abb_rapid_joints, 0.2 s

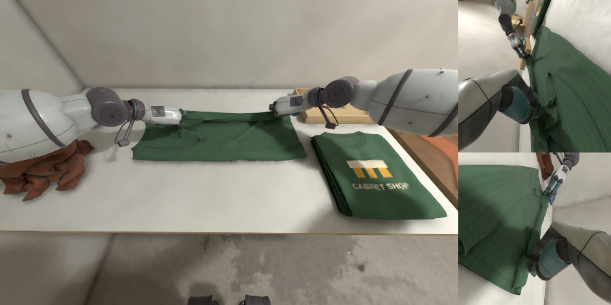R joints 122 62 -104 106 97 -23 -66, 799 -218 53, 64 3 -77, 1 100 4, 0, tips 21 40 153, 30 60 154, 6 61 154. L joints 110 68 -91 118 76 -24 -41, 729 206 59, 61 -3 -79, -12 98 -13, 0, tips 20 -45 154, 31 -62 155, 3 -60 154. Torso joints 352. Base. Head 0 52. Camera 235 0 494, 62 0 -79, 0 -100 0
T_ROB_R: MoveAbsJ [121.5,61.7,-103.5,105.9,96.7,-22.6,-65.8], vmax, fine, tool0;
T_ROB_R: g_MoveTo 0.1;
T_ROB_R: Set_thumb [21.0,40.4,152.8];
T_ROB_R: Set_index [29.6,60.4,154.2];
T_ROB_R: Set_middle [6.1,61.3,153.8];
T_ROB_L: MoveAbsJ [110.4,68.4,-91.4,117.7,75.6,-24.4,-40.6], vmax, fine, tool0;
T_ROB_L: g_MoveTo 0.0;
T_ROB_L: Set_thumb [20.4,-45.0,153.7];
T_ROB_L: Set_index [30.7,-62.5,154.9];
T_ROB_L: Set_middle [3.4,-59.6,154.5];
Set_torso [351.6];
Set_base [0.0,0.0,0.0];
Set_head [0.0,52.0];

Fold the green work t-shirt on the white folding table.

T_ROB_R: MoveAbsJ [121.3,62.0,-103.7,106.4,95.7,-21.9,-65.2], vmax, fine, tool0;
T_ROB_R: g_MoveTo 0.0;
T_ROB_R: Set_thumb [25.9,75.9,138.7];
T_ROB_R: Set_index [27.6,37.3,142.8];
T_ROB_R: Set_middle [6.9,50.6,147.9];
T_ROB_L: MoveAbsJ [109.9,68.6,-91.3,118.1,74.0,-24.0,-39.8], vmax, fine, tool0;
T_ROB_L: Set_thumb [25.9,-82.2,137.6];
T_ROB_L: Set_index [28.0,-37.0,142.4];
T_ROB_L: Set_middle [7.3,-48.8,148.4];
Set_base [-0.1,0.0,0.0];
